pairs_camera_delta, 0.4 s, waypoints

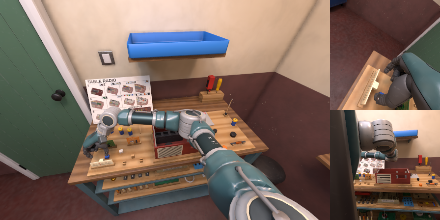R -312 211 574, 2 85 53, -99 11 -13, 34, tips 15 13 124, 15 80 125, 6 44 74, -10 41 66, -21 39 60. Base. Head -31 40. Camera 629, 0 -77 -64

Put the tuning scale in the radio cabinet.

position x=+1 y=+10 z=+8 rotation rx=+0.1 ry=+0.0 rz=+0.1 grip=-9 thumb thumb_x=+0 thumb_y=+9 thumb_z=+0 index index_x=+0 index_y=-8 index_z=+0 middle middle_x=+0 middle_y=+0 middle_z=+0 ring ring_x=+0 ring_y=+0 ring_z=+0 little little_x=+0 little_y=+0 little_z=+0 | base forward=+0 left=+0 turn_left=+0.0
